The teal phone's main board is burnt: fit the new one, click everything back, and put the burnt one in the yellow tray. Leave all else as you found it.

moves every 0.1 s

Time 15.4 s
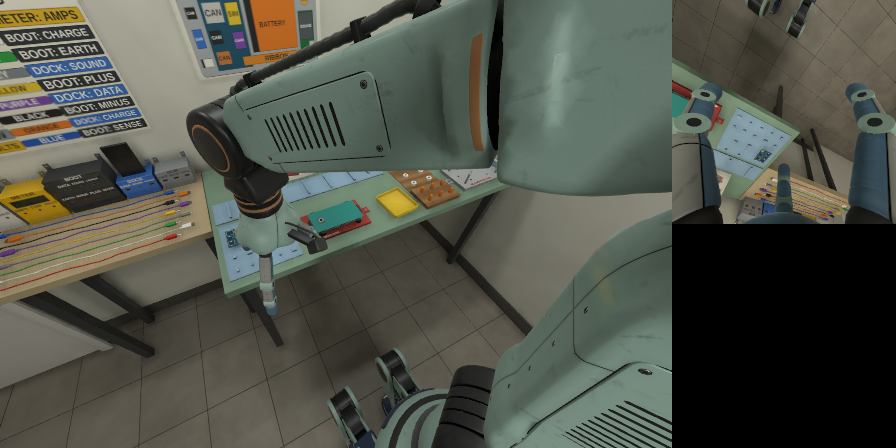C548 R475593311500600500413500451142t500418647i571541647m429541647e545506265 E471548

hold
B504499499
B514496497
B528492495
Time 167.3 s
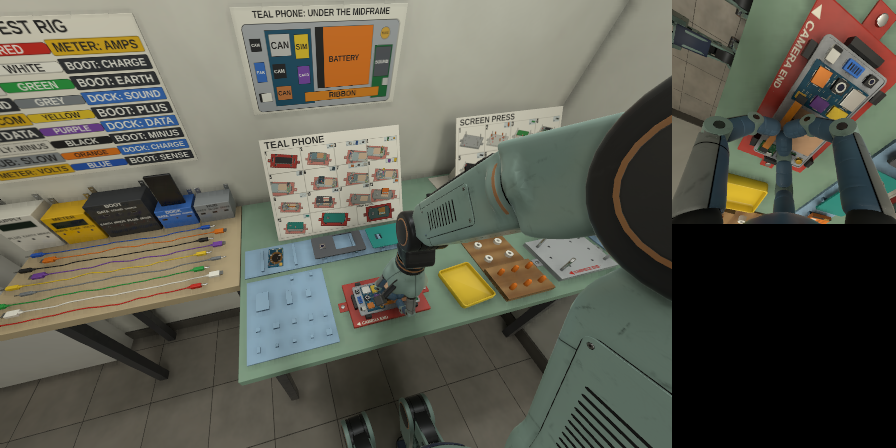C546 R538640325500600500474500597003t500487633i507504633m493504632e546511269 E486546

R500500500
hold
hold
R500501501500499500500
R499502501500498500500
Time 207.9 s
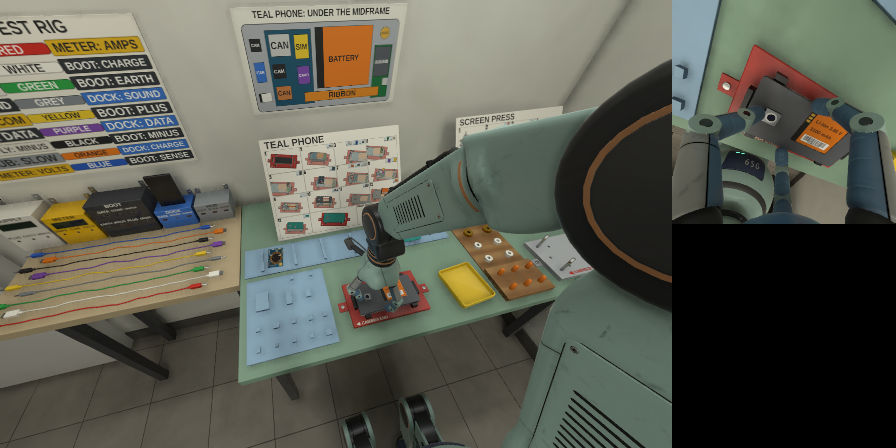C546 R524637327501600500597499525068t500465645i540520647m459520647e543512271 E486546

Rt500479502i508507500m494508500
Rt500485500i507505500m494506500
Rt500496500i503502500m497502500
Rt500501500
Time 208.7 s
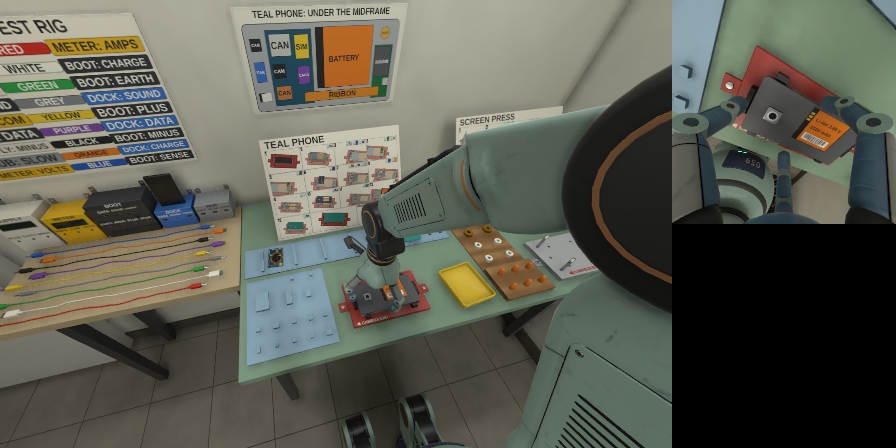C546 R524635327501600500597499525092t500446647i547527647m453527647e544512270 E486546

R501491500500500501500
R501490500499500501500
R501492500499500501500
R501496500
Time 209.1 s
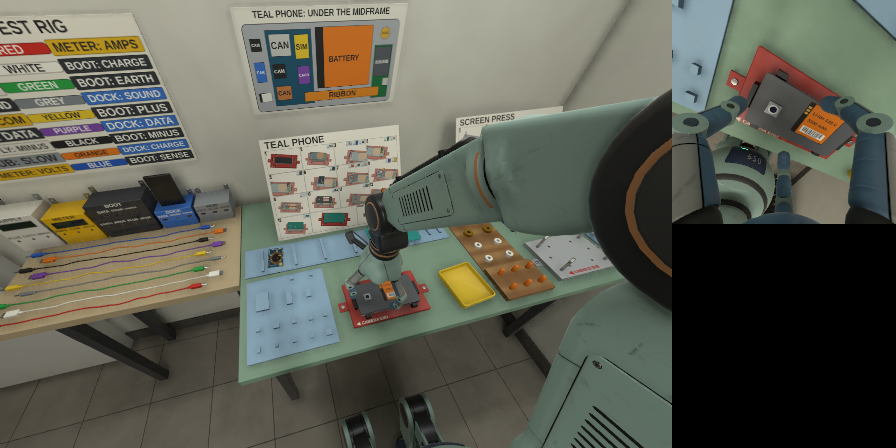C546 R524632327500600499597501525092t500446647i547527647m453527647e545511267 E486546

hold
hold
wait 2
R500496503t500499500
R502493509
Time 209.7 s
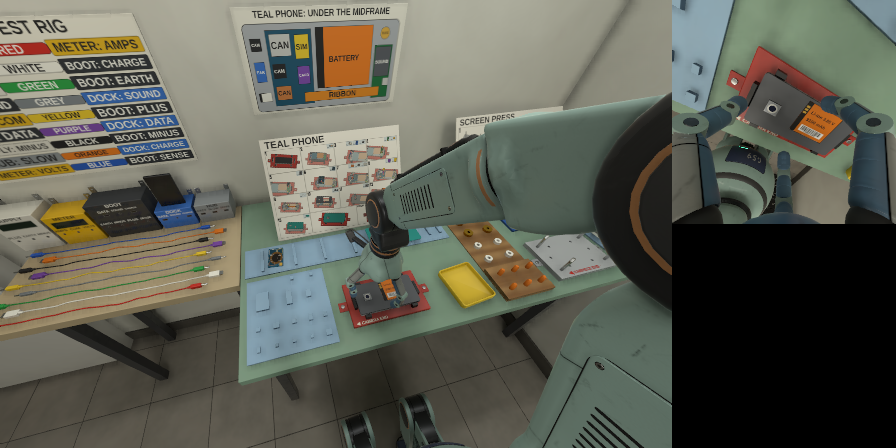C546 R524630328500600499597501526093t500446647i547527647m453527647e545510267 E486546

R505495522
R509499534
R511501544
R512501549
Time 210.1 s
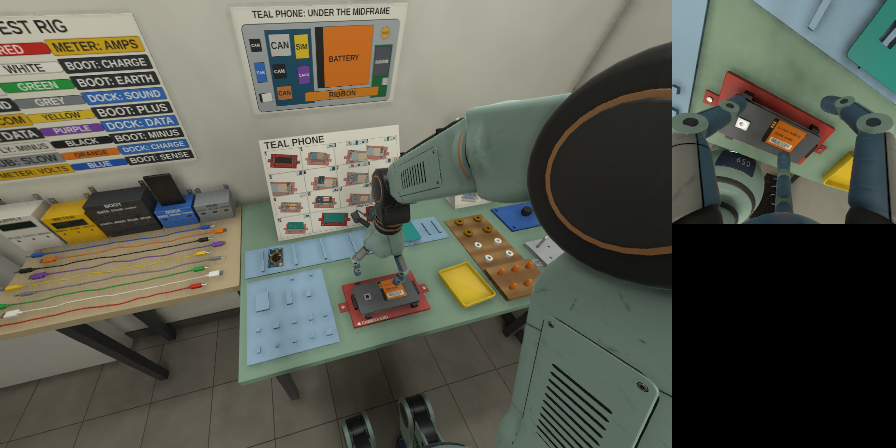C546 R528630344499600499597501526093t500445647i547527647m453527647e544514276 E486546

R513501551
R513500552
R513500552502501500500
R512501550
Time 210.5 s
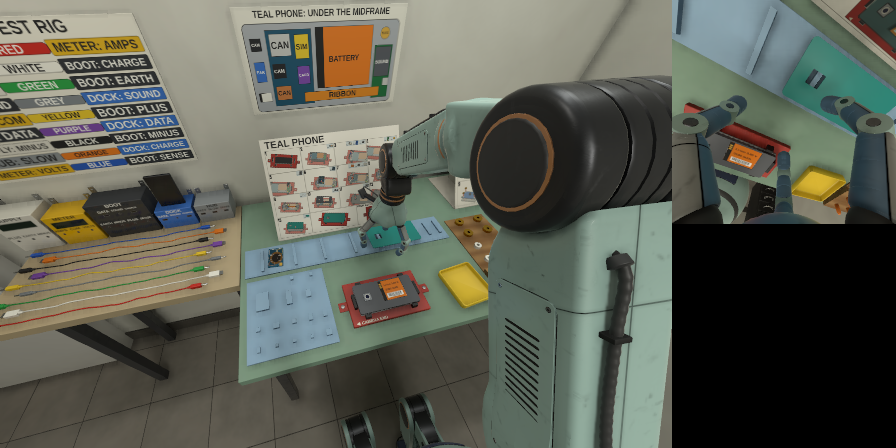C546 R534629367499600499597501525093t500445647i547527647m453527647e544522291 E486546

R511503544
R509505536
R505508522
R502511508
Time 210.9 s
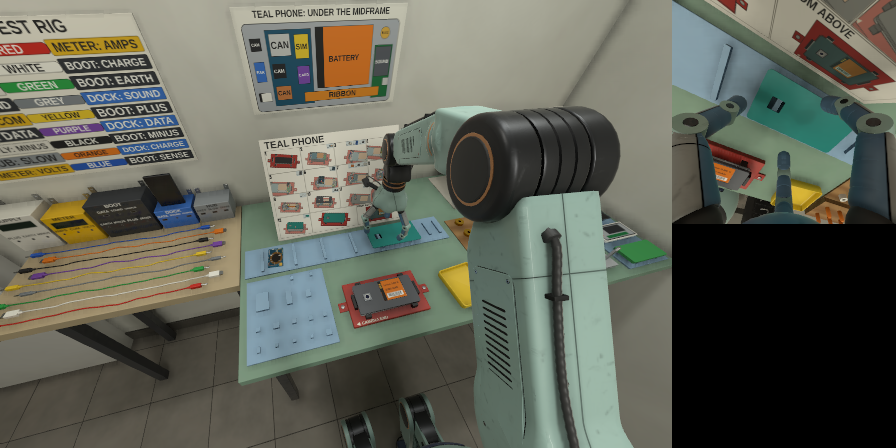C546 R537632380499600500597501525093t500445647i547527647m453527647e544531302 E486546

R501508502
hold
hold
hold
hold
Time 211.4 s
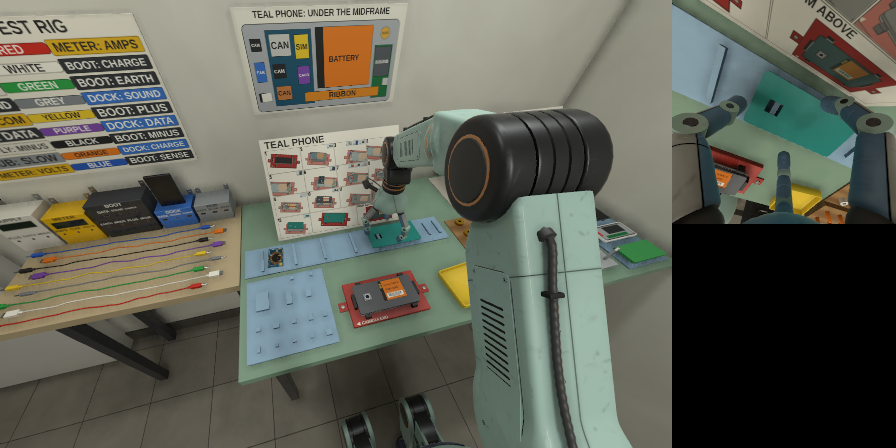C546 R537634380500600500597500525093t500445647i547527647m453527647e544532303 E486546

R500504500500500499500
R502508500500499499500
R502511500
R502512500
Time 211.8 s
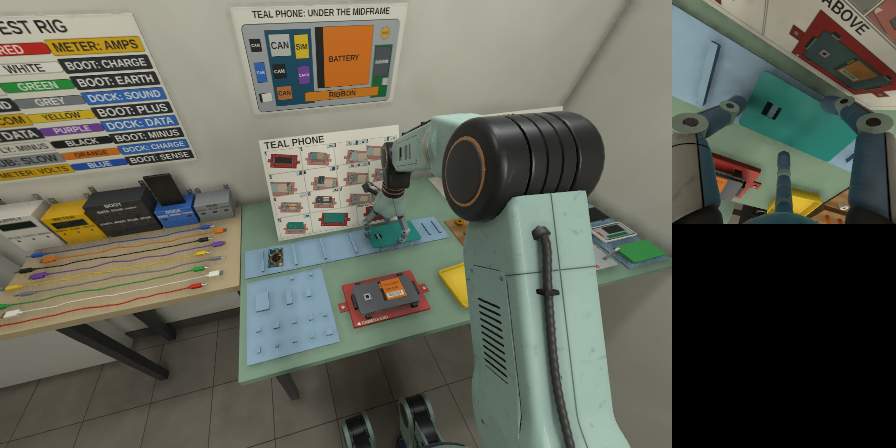C546 R538637380500600500597500526093t500445647i547527647m453527647e544533304 E486546

R501510500
R500506500
R500503500
hold
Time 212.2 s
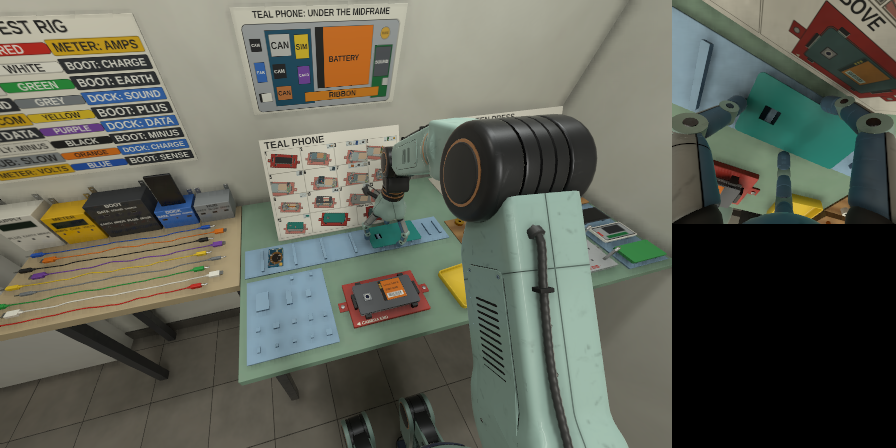C546 R538640380500600500597500526093t500445647i547527647m453527647e544534305 E486546

hold
Rm505497500
Rm510494498
Rm510494498
Rt500505500i493496500m503499500
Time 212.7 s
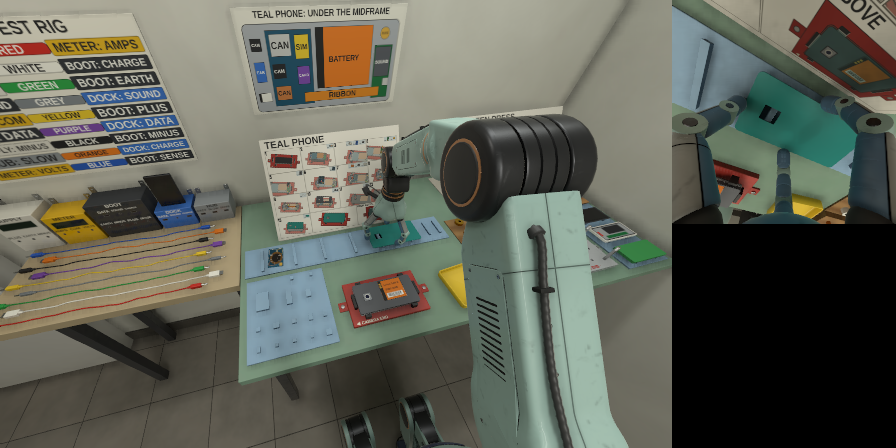C546 R538640380500600500597500526089t500445647i547527647m459523645e544534305 E486546

Rt500507500i491495500
Rt500510499i489493499m503499501
R500501500i491495499m507497500
Rt500509499i490495499m509495499
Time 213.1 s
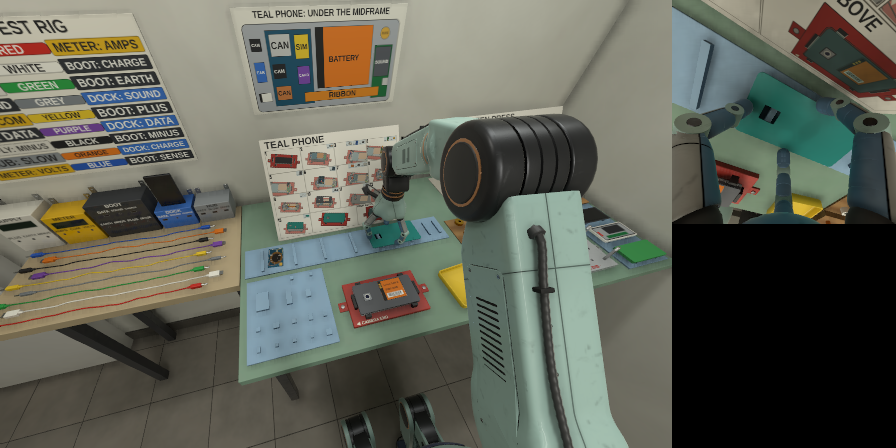C546 R538639381500600500597500526081t500452646i543524647m458523646e544534305 E486546

Rt500508499i487494498m512494498
Rt500509499i486493498m514493498
Rt500510499i485492498m515492498
Ri483492498m516492498
Rt500512499i482491497m517491497
R500501500i481490497m518490497
R500497500t500513498i480489496m520490496
R500492499
R499483495
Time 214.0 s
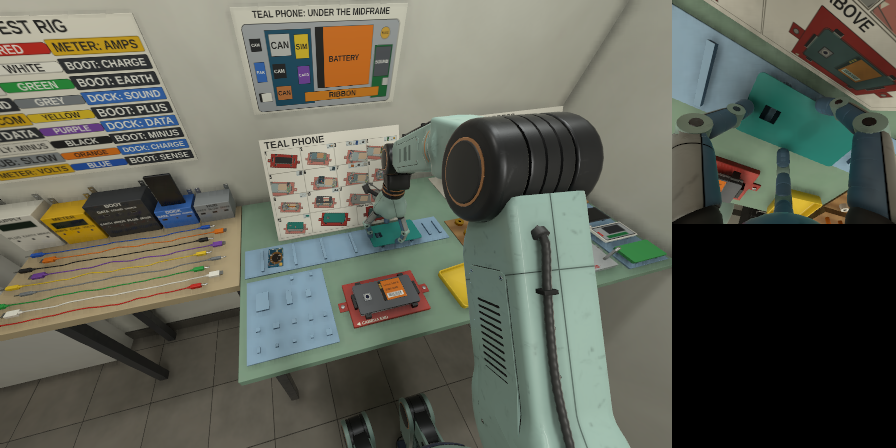C546 R538637380500600500597500526079t500453646i543523647m458523647e544533304 E486546

R497478488
R493483474
R490490461
R488496454t500513498i479491496
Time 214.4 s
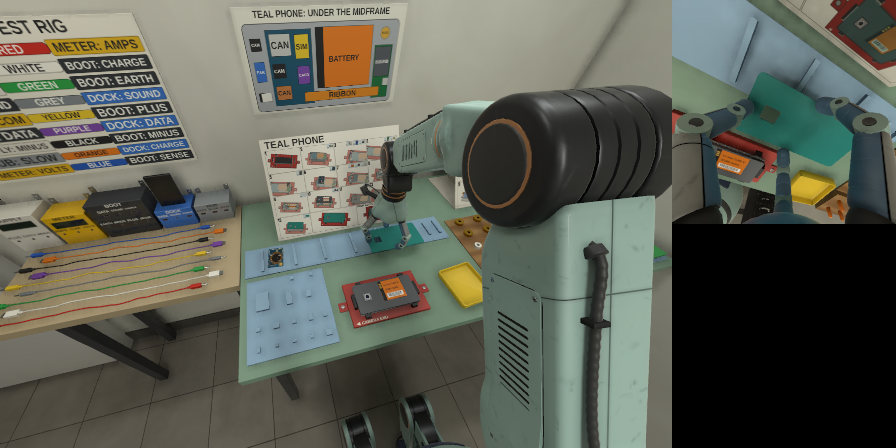C546 R534630367500600501597499526079t500453646i543523647m458523647e544525294 E486546

R487499451
R488500451499501500500
R488499451
R487499450
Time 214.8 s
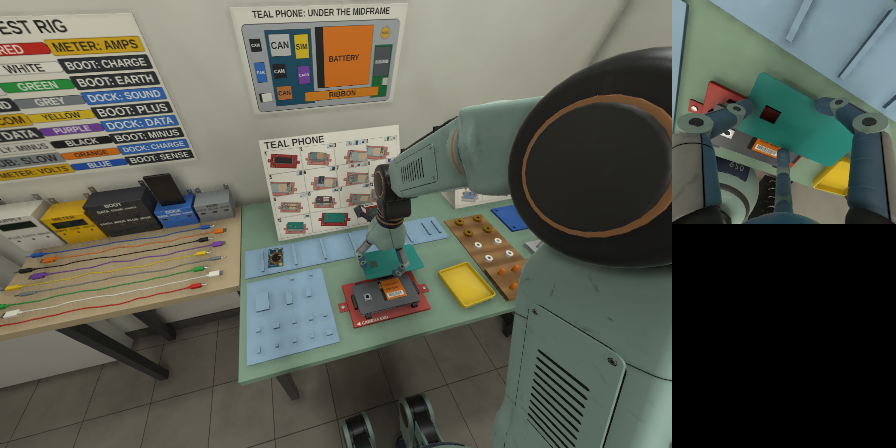C546 R529630345501600501597499525079t500453646i543523647m458523647e544516280 E486546

R488500451
R490502459
R491504467
R495508480
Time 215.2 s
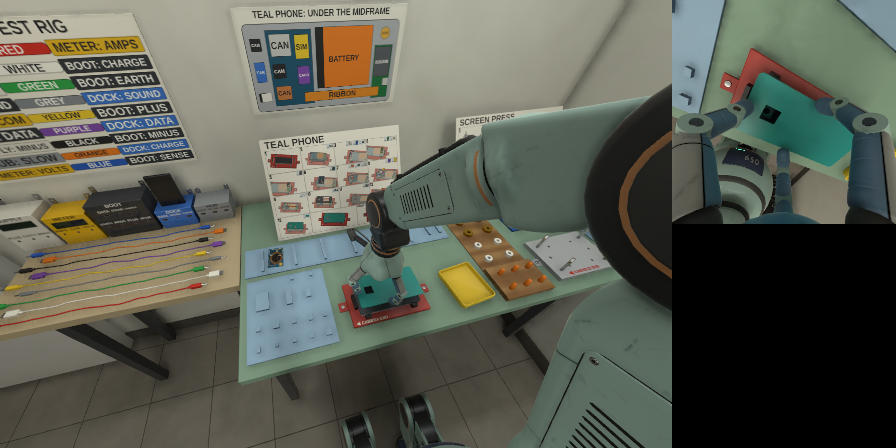C546 R525632328501600501597499525079t500454646i543523647m458523647e545511268 E486546

R498510492
R499507499
hold
R500500500
hold
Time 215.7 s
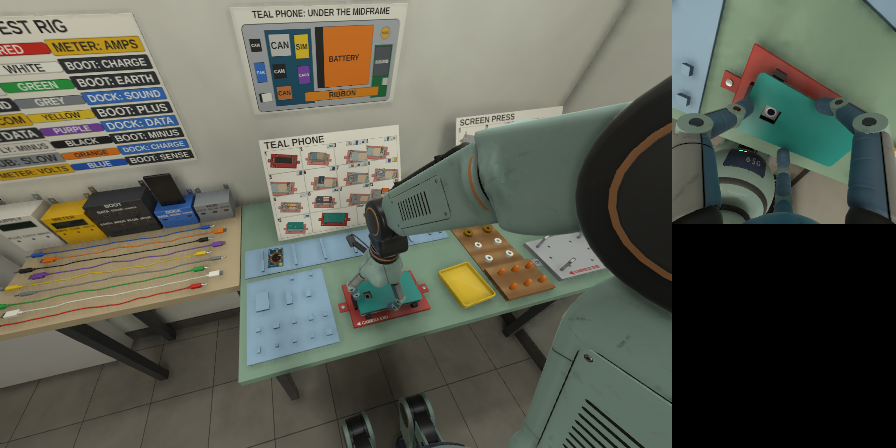C546 R525634327500600500597500525079t500454646i543523647m458523647e544511269 E486546

hold
R500503500
R500505500
R500505501
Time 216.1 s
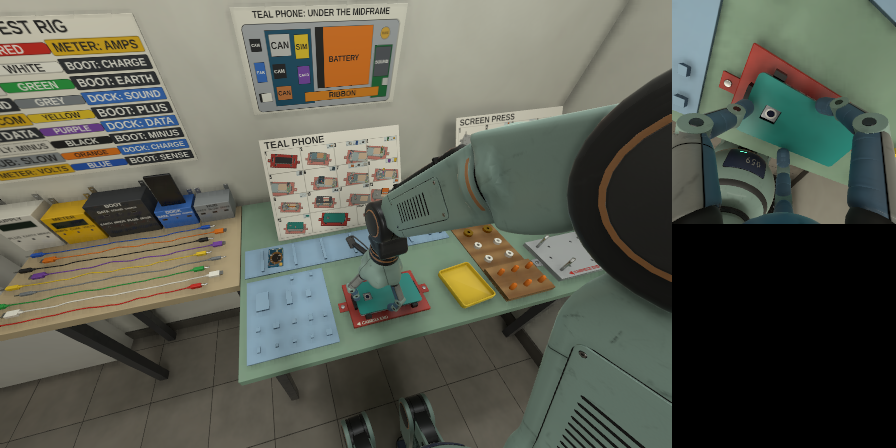C546 R525636327500600500597500525079t500454646i543523647m458523647e544511269 E486546

R500504500
hold
R500502499i479492496m521491496
R500502499500499500500
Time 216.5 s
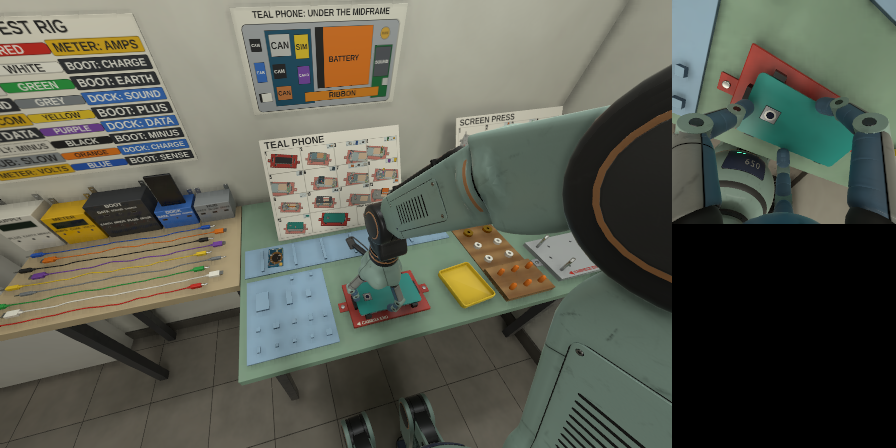C546 R525636327501600501597499525079t500454646i543523647m458523647e544512270 E486546

R499501500
hold
R500502501
R501502501500501500500
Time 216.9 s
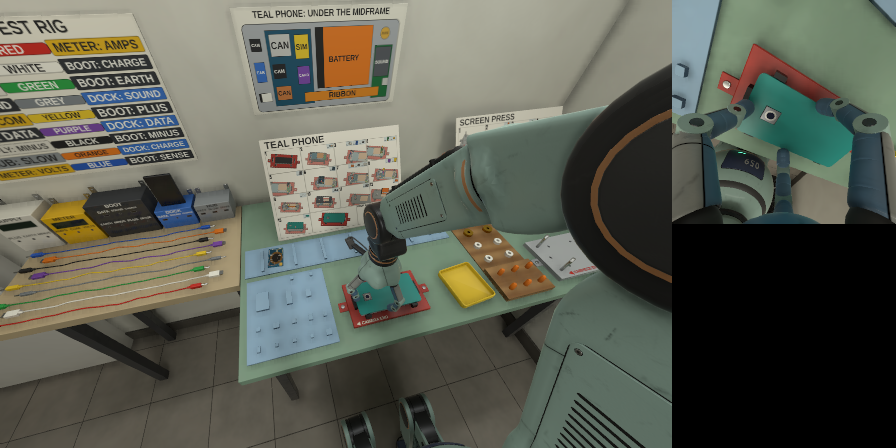C546 R524636328501600500597499525079t500454646i542524647m457523647e544512270 E486546

R502501500
hold
R500502499
R500504499499500502500
R501505500499500504500
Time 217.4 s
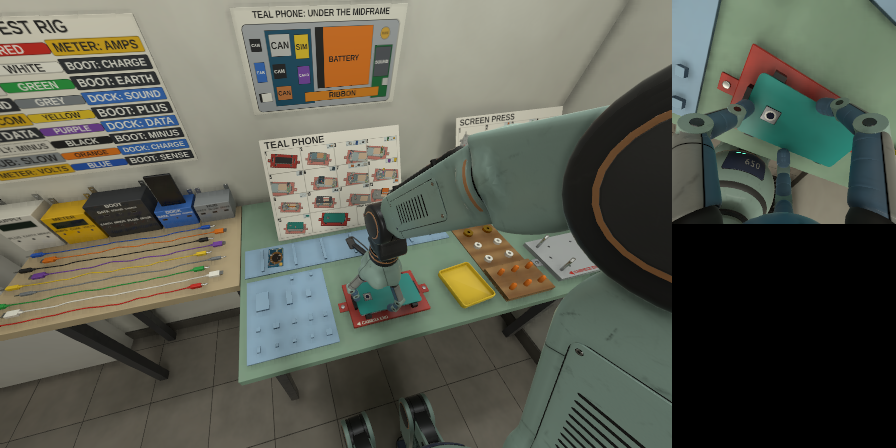C546 R524636327500600500597500525079t500454646i543524647m458524647e544512270 E486546

R501507500499500503500
R500509500t500508499i483491497m518491497
R499511499t500495501i489496499m512496499
R498512499t500495501i488496499m514496499
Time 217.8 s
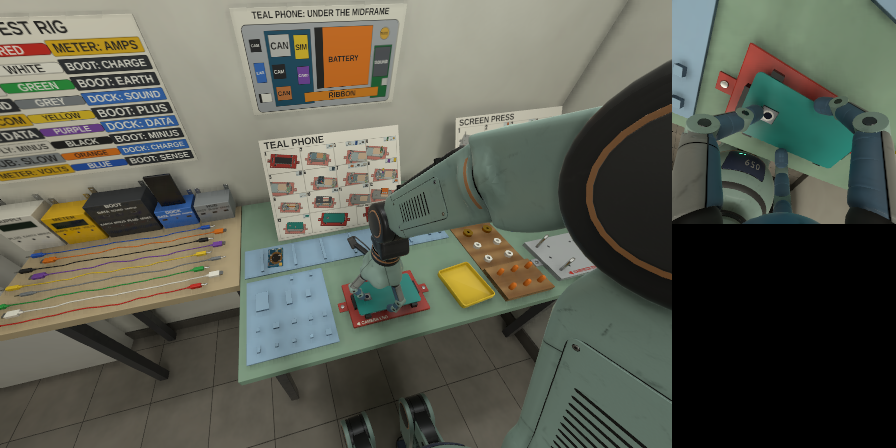C546 R525637328498600500597502525071t500465645i542521646m457521646e544512271 E486546

R498513499t500496501i487496499m515496499
R498515499t500497501i485495499m516495499
Ri484494498m517494498
Rt500499501i483493498m519493498
R498510499500500499500i482493498m520493498
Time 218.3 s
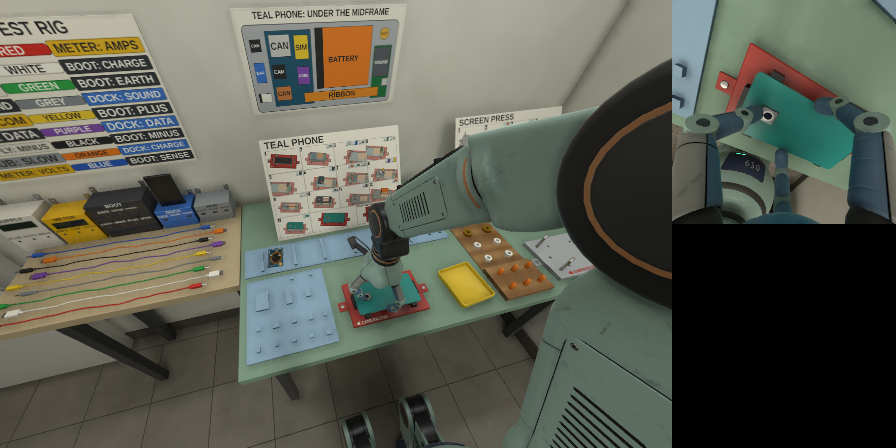C546 R525637328498600500597501525071t500465644i542521645m457521645e544512271 E486546

R498506499500500498500t500501500i481492497m521492497
R498502499500500498500
R498500499
hold
R499500499
hold
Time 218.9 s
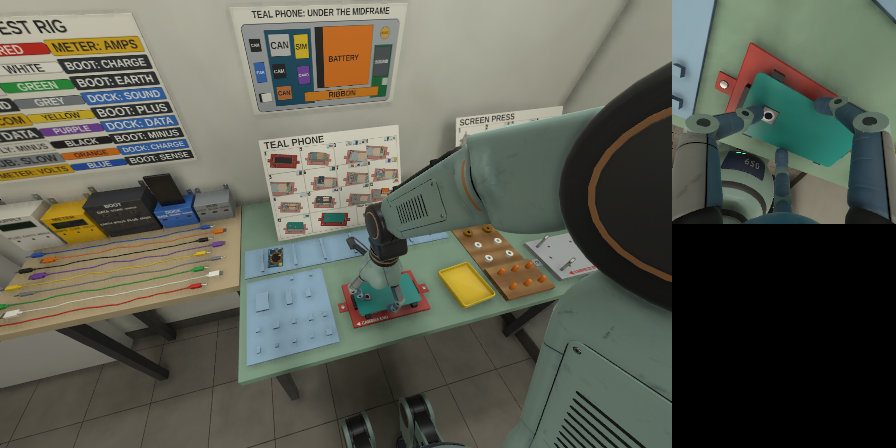C546 R525637327501600500597499525070t500466644i543521646m457521646e544512270 E486546

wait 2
Rt500495501i486495498m514495498
Rt500486502i497502500m503502500
Rt500480502i504506500m496506500
Rt500479502i506507500m494507500
Rt500482501i507507500m493508500
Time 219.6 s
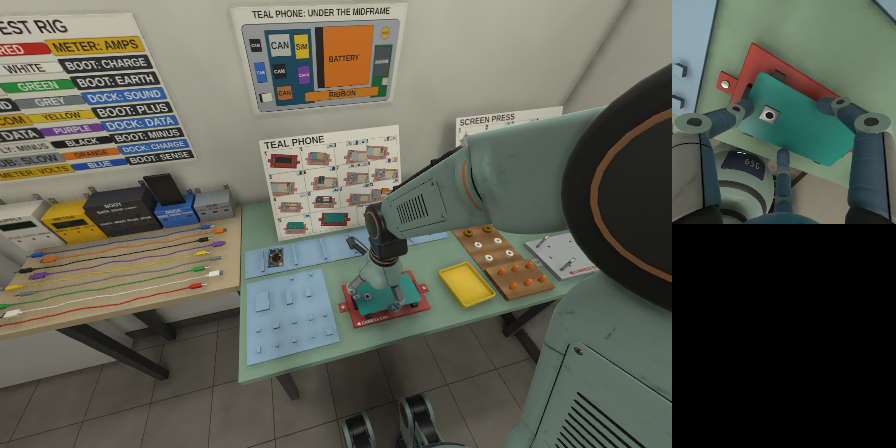C546 R525636327500600500597499525081t500454646i543524646m457524646e544512270 E486546

Rt500491500i504503500m496503500
Rt500499500i501501500m499501500
R500499500t500503500i499499500
R500497500
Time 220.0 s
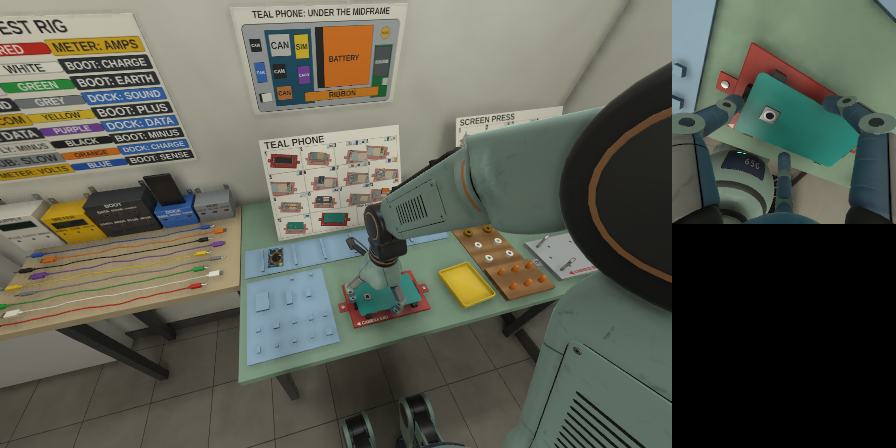C546 R525637327501600500597499525097t500443646i548528646m452528647e544512270 E486546

R500496500
R499493500
R499490500500499501500
R499489500
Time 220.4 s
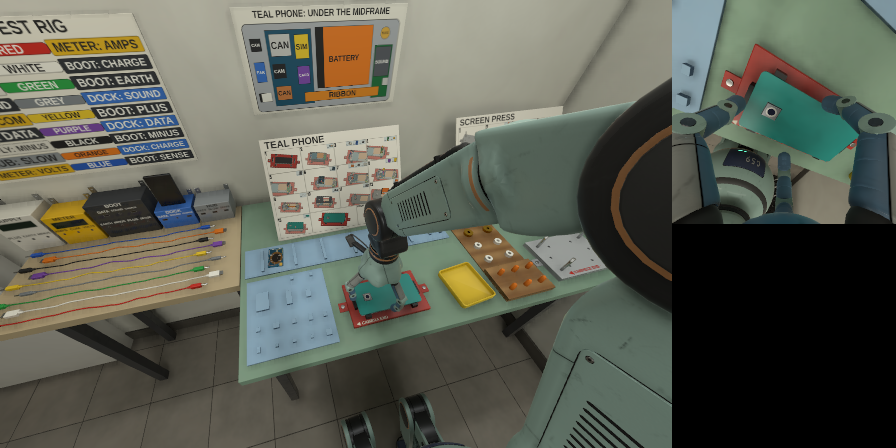C546 R524633327500600500597500525095t500444646i548528646m452528647e545511268 E486546

R499490500
R499494500
hold
hold
hold
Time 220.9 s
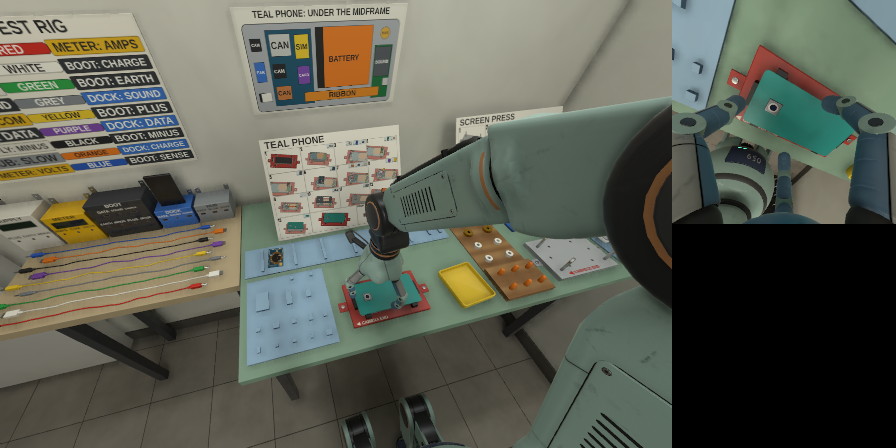C546 R524631327500600500597500526095t500444646i548528646m452528647e545510266 E486546

hold
R494500503t500511500i489494499m510494500
R487500506500498500500
R478501511500493500500i489494497m510494498
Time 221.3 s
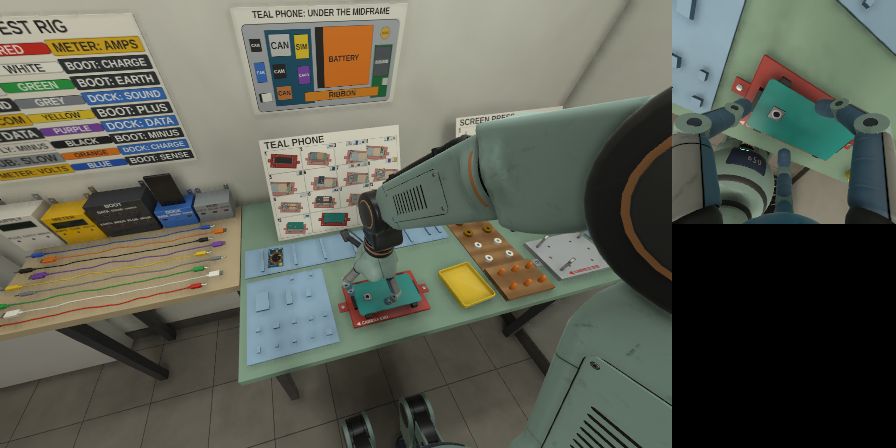C546 R520631329500600500596500528077t500453646i539523645m459524647e544511268 E486546

R471500515500488501500t500510493i489494490m510494491
R471500515500484501500t500511490i488493488m510494489
R475500512500482500500t500511488i490494490m511494488
R478500511500482500500t500511492i491494495m510494493
